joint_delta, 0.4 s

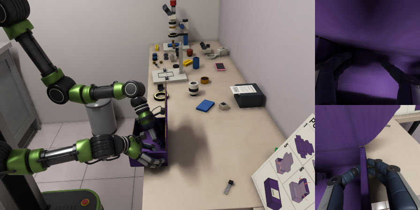R joints -10 -4 96 42 -42 65, 618 -111 792, 81 -9 -58, -10 -100 2, 4, tips 0 -16 144, 12 6 146, -12 6 146. L joints -15 14 86 32 -72 94, 621 42 781, 39 5 -92, 1 -100 -5, 69, tips 0 40 145, 12 -45 147, -12 -46 146. Torso joints 582. Base. Camera 647 -809 1482, -2 85 -53, 100 -2 -8

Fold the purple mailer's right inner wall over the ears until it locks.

R498529465500508489496t500511496i500491496m500490496 L508552441508485477506t500507501i500500500m500501501 T499
